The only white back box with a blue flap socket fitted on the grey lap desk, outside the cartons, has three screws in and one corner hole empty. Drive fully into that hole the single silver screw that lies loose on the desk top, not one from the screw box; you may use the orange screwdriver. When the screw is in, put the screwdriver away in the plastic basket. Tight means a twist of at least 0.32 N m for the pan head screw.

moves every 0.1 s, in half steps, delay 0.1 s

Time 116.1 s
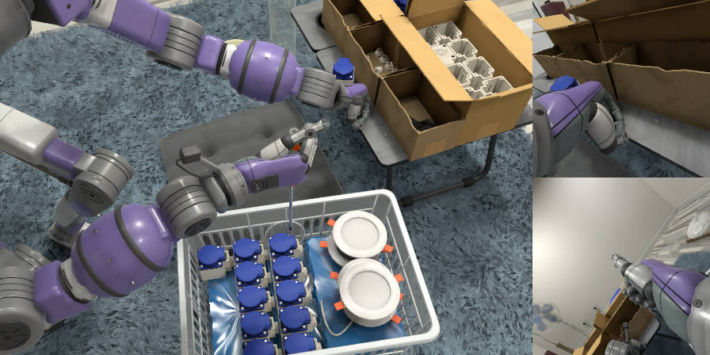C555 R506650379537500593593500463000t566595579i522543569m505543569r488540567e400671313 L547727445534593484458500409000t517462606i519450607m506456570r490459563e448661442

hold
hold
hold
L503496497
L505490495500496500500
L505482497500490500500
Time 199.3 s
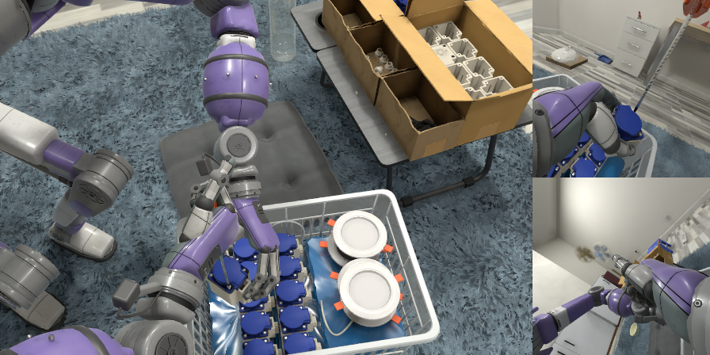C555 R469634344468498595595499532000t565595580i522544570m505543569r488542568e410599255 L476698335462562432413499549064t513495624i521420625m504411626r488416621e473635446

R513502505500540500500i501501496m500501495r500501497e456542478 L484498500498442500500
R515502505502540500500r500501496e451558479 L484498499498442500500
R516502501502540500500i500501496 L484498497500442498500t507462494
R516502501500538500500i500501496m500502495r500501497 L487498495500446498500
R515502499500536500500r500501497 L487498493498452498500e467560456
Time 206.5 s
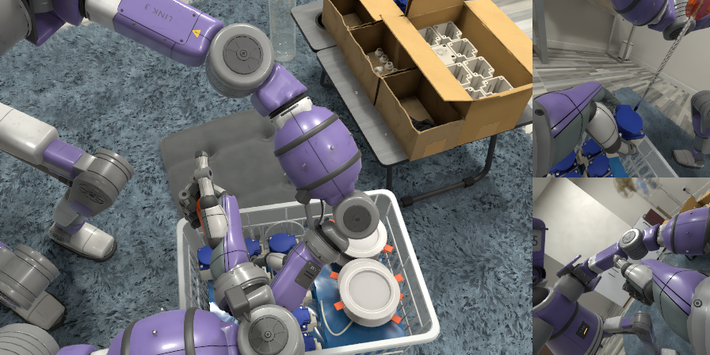C555 R460634334408498540540499592000t565595580i522550576m505551575r488547574e422642283 L481697331423562514518500598064t516495625i521420625m504412625r488417621e483630392

Ri500499497r500499497
R500500500500500500500i500499497m500499496
hold
Ri500499497r500499497
Ri500499497m500499496
R500500500500500500500 L500498500500498500500
R499500504500508500500i500499497 L499500504502488500500
R500500508500518500500i500499497r500499497 L500500508502476500500
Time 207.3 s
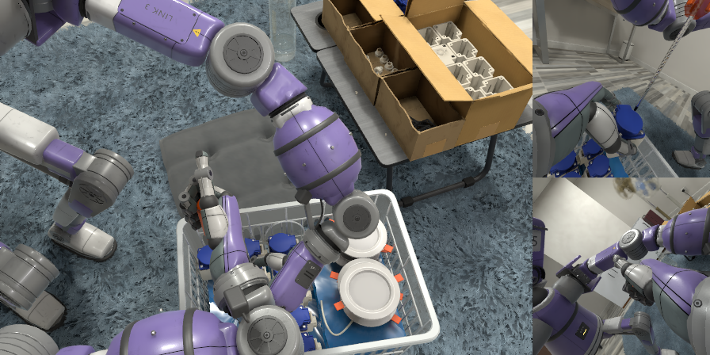C555 R460634334409498542542499591000t565595580i522549574m505549573r488546572e421642282 L481697330422562512516500599064t516495625i521420625m504412625r487417621e484629395

R504500511500530500500i500499497m500500496 L497498512500460500500
R507502514500538500500i500499497m500500496r500500497 L497498516500446500500
R509500516500542500500i500499497m500500496r500500497 L494498517500440500500
R509502516500542500500i500500497m500500496 L490498516500438500500
R510500512500542500500i500500496m500500496r500500497 L489498514498438500500
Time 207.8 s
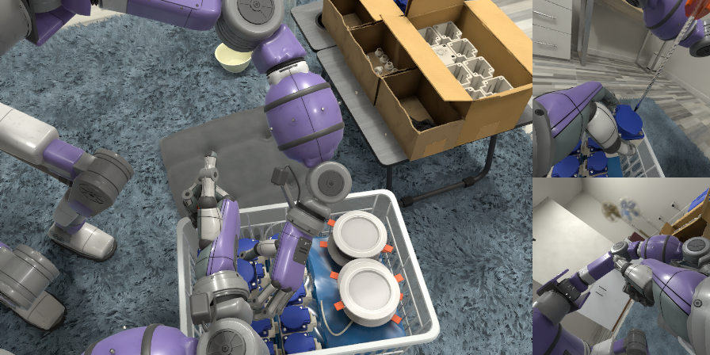C555 R463634339426498567567499574000t565595580i522546572m505546571r488544570e409649276 L480697332424562480473499596064t513495624i521420625m504411625r488416621e486625422

R512502513500544500500i500500498m500501498r500500498 L489498514498440500500t506462494i499522496r501505500
R512502511502546500500i500500498m500501498 L487498512500438500500
R512502511502544500500i500500498m500501498 L486498509500440500500
R514502509500544502500i500500496m500501495r500500497 L484500509498440500500
R516504510500546502500 L482500506498438500500
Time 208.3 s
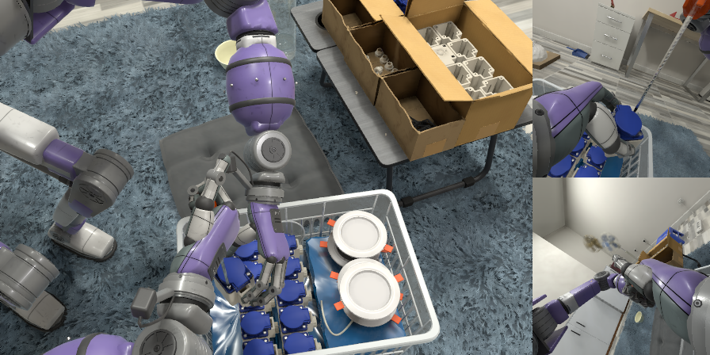C555 R467634343456498590590499544000t565595580i522544571m505544570r488543569e394654272 L478697334446562443427499569064t512495624i521420626m504411625r488416622e476632443

R517504508500546500500i500501496r500500497 L485498505500438500500t507462494i499522495m500513498
R517504506500546500500i501501496m500501495r500500497 L483498502500438500500
R518502504502544500500r500500497 L484498500498438498500e434572502
R518504504500544500500i500501496r500500497 L484498499498438498500e442570485
R516504503500540500500i500501496m500502495r500501497 L486498497498446500500e449564472
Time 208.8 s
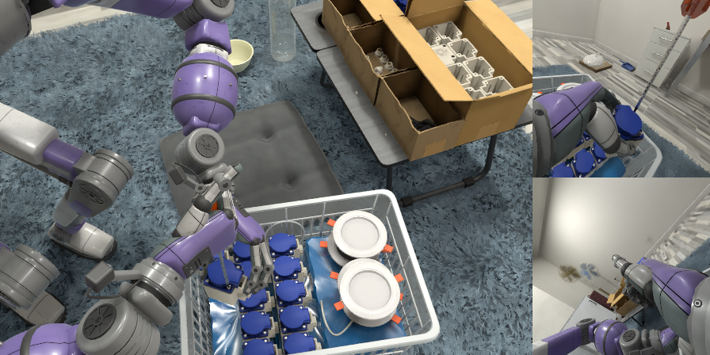C555 R473634345495498600600499505000t566595580i522542569m505542568r488541567e383655269 L475698335484563424402500520064t514495624i521420625m504411625r488416622e459649448

R512504501500534502500r500501496 L487498495498454500500t507462494e454558467
R512504501500530502500i500501496m500502495e491484484 L487498495500456498500e458554460
R510502500500528500500e483522521 L489496495500458498500e458552456
R510502500500528500500i500501496m500502495r500501496e472564563 L489498494500460500500e457548452
R513504497500530500500e466586599 L491500494500460500500e454546447
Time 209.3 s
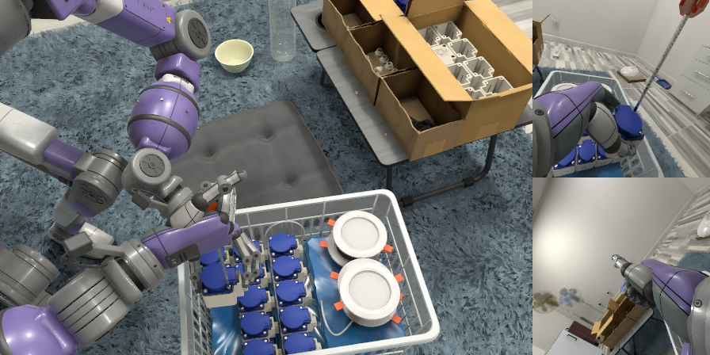C555 R477634346522498597597498478000t566595580i522541568m505541567r488540566e379657271 L473697334516562423402500480064t515495624i521420625m504412625r488417622e448663438

R517506496502536502500i500501496m500502495r500501497 L490500492500452500500e446550431
R518506494502540502500i500501495r500501496 L488500489500446500500e439550415
R516504493500538502500m500502495 L490498490500452498500t507461493m499512498e450538419
R511504496500530502500 L493498492500462498500
R506504499m500502495r500501496 L497498497500478500500
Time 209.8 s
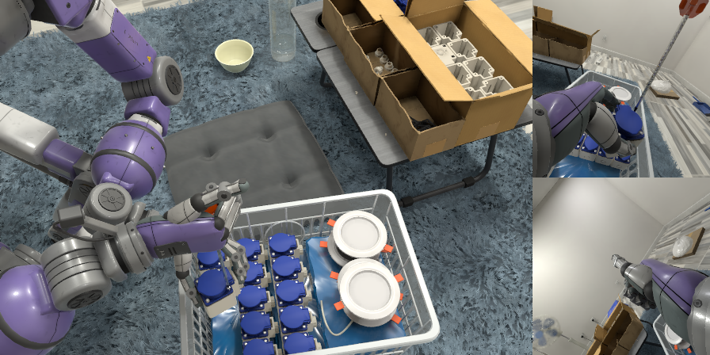C555 R482634344550497587587499450000t567594580i522540567m505540566r488539565e373674300 L471697332545562436418501443064t515495624i521420625m504412625r488417622e435673421

hold
hold
Ri501501495m500502495r500501496
Ri501501496r500501497
R500504502500502502500i500504501m500504501r500503502
Ri500509509m500508511r500507510
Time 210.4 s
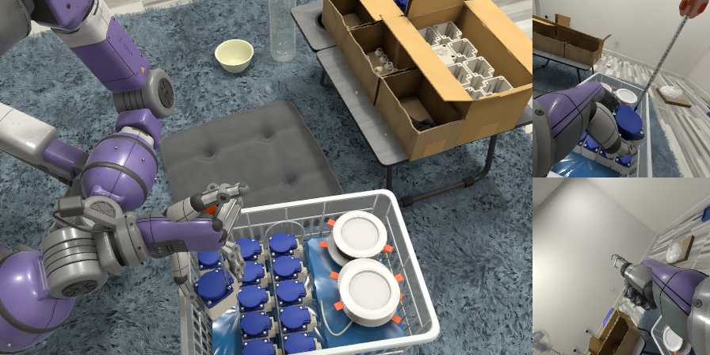C555 R482634343553497585585499447000t567594580i522540566m505539566r488538564e372674302 L471698332549562439421500438064t515495624i521420625m503412625r488417622e434674419

Ri500513513m500513517r499512515
Ri500511511m500515517r499511513
Rt498501500i501509507m500512512r500508508
R502502502i501507504m500505504r500506505
Ri501507503r500502501 Lt502462493m501512498
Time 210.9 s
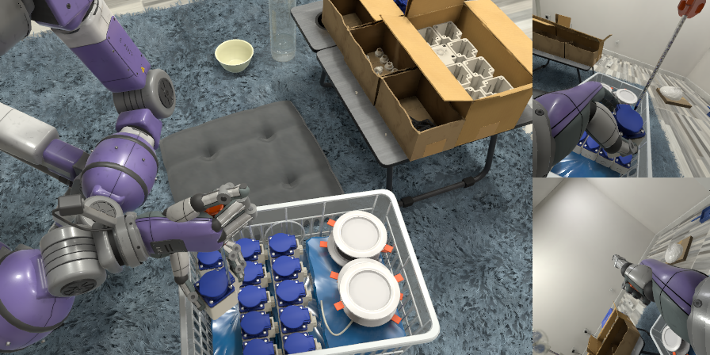C555 R482634343554498584584499446000t565595580i522554582m505556587r488552581e372674303 L471697332549562439422500438064t519494625i521420625m503412625r488418621e434674419

Rt499501500
Ri499502500r500499499 Lt500462493r501504500
Ri500497499r500499499
Rr500499499
R500500500500498498500i500497498 L500498500500502500500
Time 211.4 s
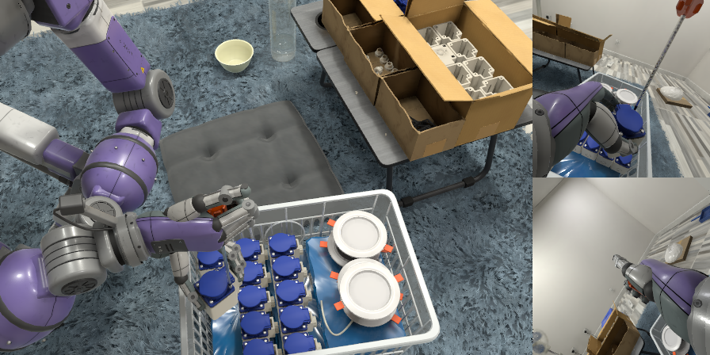C555 R482635344554498584584500446000t564596580i523558584m505556586r488553582e372675303 L471697332549562439422500438064t518494625i521420625m504412625r488417622e434674419

R496500501500490498500t499500500r500499499 L503498503500514500500
R491500504500480500500i500499499 L507498506500530500500t500463494
R487500505500468500500i500499499 L510498510500548500500e553464577
R483500504500460500500i500498499 L512498511498558500500e567448588
R485500501502462500500 L512500511498554500500e561444579
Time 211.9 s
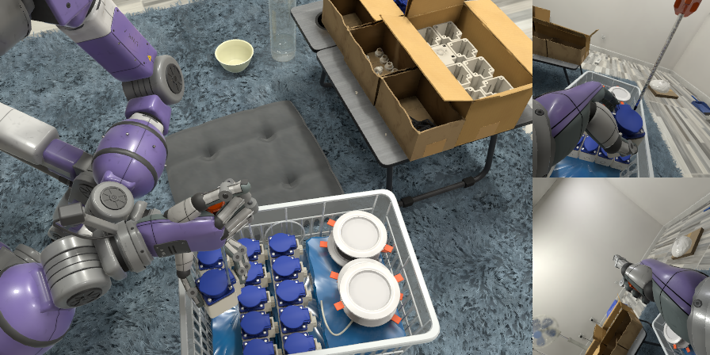C555 R480635345538498592592499462000t564596580i523556582m505556586r488552581e376666282 L472697333532563429409500460064t517494625i521420625m504412625r488417622e444667433

R488498499502470500500r500501500 L508498508500542500500e545452555
R490500498500476500500e528422418 L509498506500536500500e538458543
R491502496500476500500i500502501e524442446 L511498506500536500500e539456539
R491502496500470502500t501500500m500499499e517484489 L513500505500546502500t500462494e546444541
R484498499500460502500i501502501e516518520 L516500503500558500500e555430539
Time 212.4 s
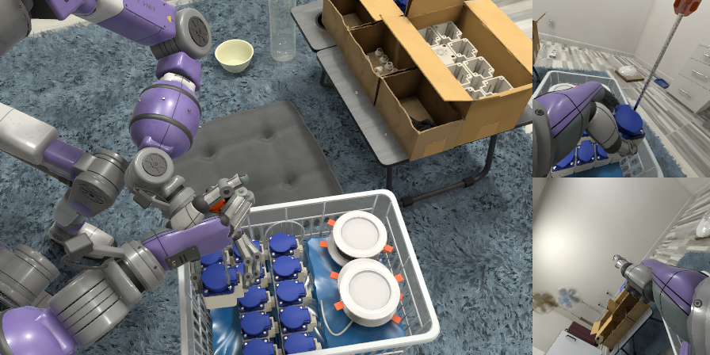C555 R476635345514498599599499486000t564596580i522555582m505557587r488552581e382650265 L473697334503562422400500496064t517495625i521420625m504412625r488417622e455654445

R480496500502452498500e524524530 L520498504500566500500e561424530
R480496496502452498500e534514524 L520498502500568502500e565424512
R481496494500454500500t499500500i499499499e541502517 L521498498500568502500e572424489
R481498494500452500500e550496515 L521498496500568500500e582420463
R484500490500452500500e555490512 L522498493498568500500e585420441
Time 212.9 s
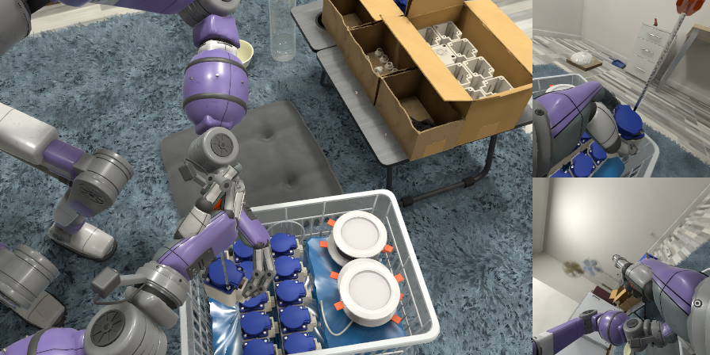C555 R469634344473498596596500527000t564596580i523556582m505556586r488553581e391653270 L476698334458562434416500554064t515495625i521420625m504412625r488417622e473635445

R484500488500452500500e557486512 L521498490500566500500e574430422
R485500486500452500500e560482515 L518500492502568500500e561446409
R484500488500452500500e562480518 L517498489502570500500
R487500487500452500500 L516498485502570500500
R489500485500454500500 L512500482502570500500
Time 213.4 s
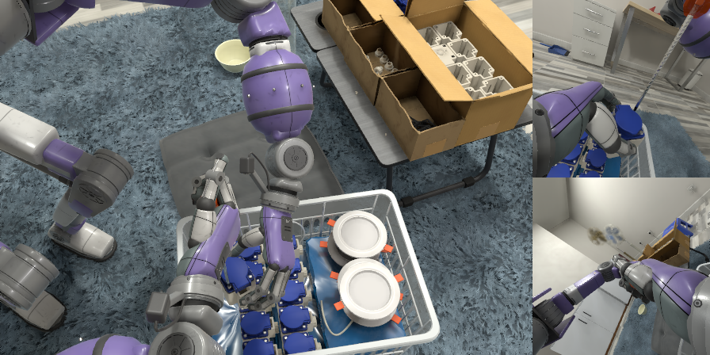C555 R464634340435498576576499565000t564595580i522555582m505556586r488553581e407649274 L480697333427561470462500592064t515495625i521420625m504412625r488417622e487624421

R491500484500452500500 L508500481500568500500
R491500484498454500500 L506500481500566500500
R493500486498462500500 L503498484500556500500
R496500489500472500500 L499498487500542500500
R497500495500482500500 L497500493500524500500
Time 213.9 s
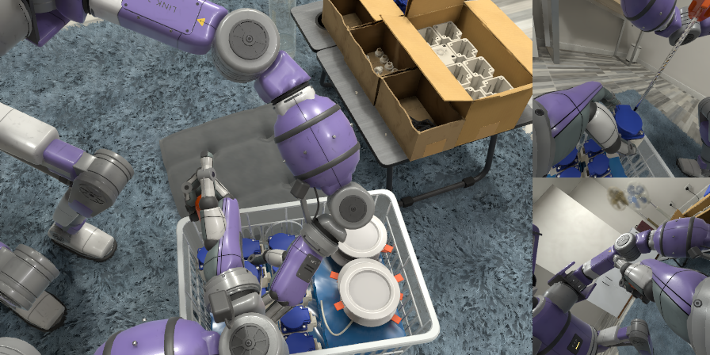C555 R461634335411498546546499589000t565595580i522555582m505556586r488553581e421642282 L482697331422562513517500599064t515495625i521420625m504412625r488417622e483630389

hold
R500500500
hold
Rm500497495r500497495
Rm500494488r500494488
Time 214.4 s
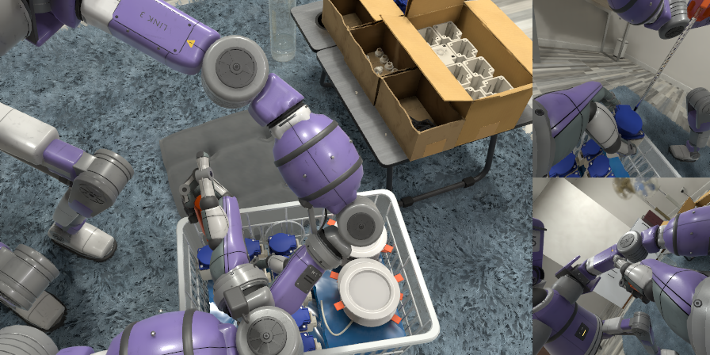C555 R460634334409498541541499591000t565595580i522555582m505555585r488552580e422642282 L481697330423562519523500597064t515495625i521420625m504412625r488417622e481631386

Rm500494488r500494488
Rm500497495r500500501
Ri500500499r500500499
Ri500499498m500500499r500500499
Ri500499498r500500498 L500498500
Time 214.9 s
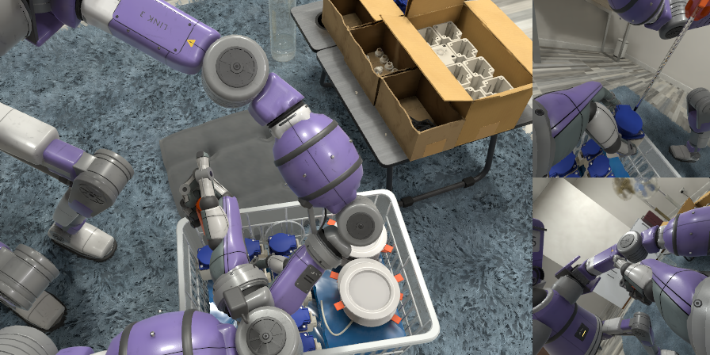C555 R460634334409498542542499591000t565595580i522555581m505550576r488548575e422642282 L481697330423562518523500597064t515495625i520420625m504412625r488417622e481631386

Ri500499497m500500498r500500498
Ri500499497m500500497
Ri500499497
Ri500499497m500499496r500499497
Ri500499497
Ri500499497
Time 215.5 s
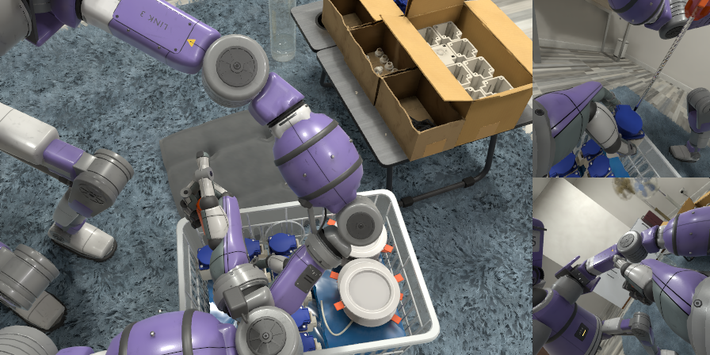C555 R461634334409498542542499591000t565595580i522553576m505549575r488547574e422642282 L481697330423562518523500597064t515495625i520420625m504412625r488417622e482631387

Ri500499497m500499496r500499497
Ri500499497
hold
Ri500499497r500499497
Lt500462494i500522496r501504499e495508503
R500500502500504500500 L500498502500494500500
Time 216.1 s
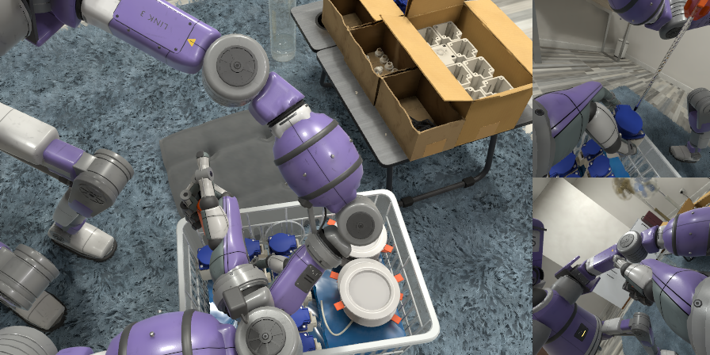C555 R461634334409498542542499591000t565595580i522552575m505549574r488546573e422642282 L481697330423562518523500597064t515495625i521420625m504412625r487417621e481631387

R501500504500512500500i500499497 L499500506502484500500
R502500509500522500500r500499497 L500498510500470500500
R505500513500532500500i500499497m500500496 L497498514500456500500
R507500516500538500500i500499497m500500496 L496498518500446500500
R507500514500540500500m500500496r500500497 L494498517500444500500
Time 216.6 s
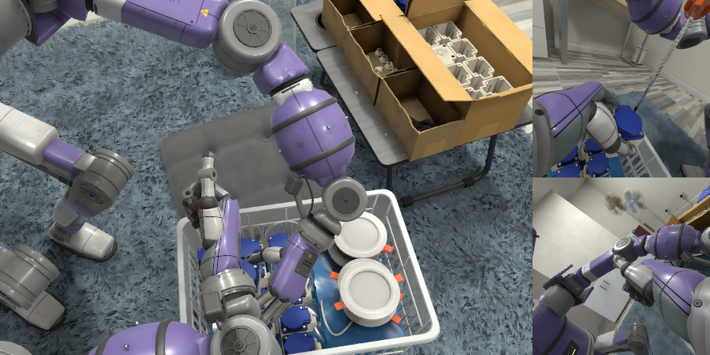C555 R462634338421498561561499579000t565595580i522550574m505547572r488545571e413646278 L481697332422562494492499600064t514495624i521420625m504412625r488416621e486627410

R508500512500540500500i500500497m500500496r500500497 L493500515500444502500
R510502512500540500500i500500496m500500496r500500497 L491500512500442502500t504462494i499521496
R512502513500540500500i501500496m500500496r500500497 L489498512498444500500
R512502511500542500500r500500497 L487498513498442500500
R512502509502542500500i500500496m500500496r500500497 L487498512500442500500t506462494
